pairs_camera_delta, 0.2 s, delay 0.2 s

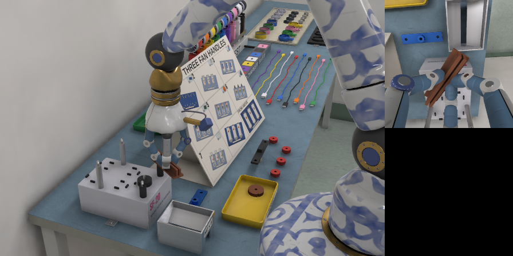R -54 74 1003, -1 87 49, -83 27 -49, 6, tips 0 -15 146, 5 8 142, -6 7 143. Base. Camera 714, 0 -87 -49

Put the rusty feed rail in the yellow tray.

position x=+89 y=+0 z=-1 rotation rx=+0.0 ry=+17.7 rz=+9.5 grip=-2 thumb thumb_x=+0 thumb_y=+21 thumb_z=-12 index index_x=-16 index_y=-13 index_z=-13 middle middle_x=+17 middle_y=-14 middle_z=-14 | base forward=+0 left=+0 turn_left=+0.0
